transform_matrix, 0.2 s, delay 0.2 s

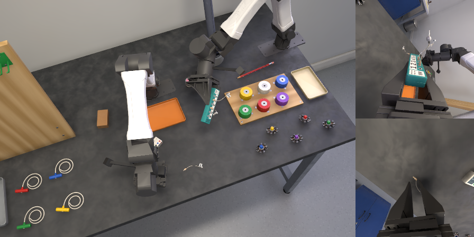R 404 -456 830, 2 2 -100, -89 45 -1, 21. L 282 -144 941, 78 -52 -35, -5 -60 80, 29. Camera 802 -421 1863, -48 14 -87, 38 92 -6
right matrix: -0.451 -0.892 0.015 0.404 -0.892 0.451 0.016 -0.456 -0.021 -0.007 -1.000 0.830; gripper: 0.021
left matrix: 0.629 -0.047 0.776 0.282 0.602 -0.603 -0.524 -0.144 0.492 0.797 -0.351 0.941; gripper: 0.029

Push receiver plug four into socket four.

right matrix: -0.451 -0.892 0.015 0.405 -0.892 0.451 0.016 -0.456 -0.021 -0.007 -1.000 0.829
left matrix: 0.629 -0.047 0.776 0.282 0.602 -0.603 -0.524 -0.145 0.492 0.797 -0.351 0.941; gripper: 0.019
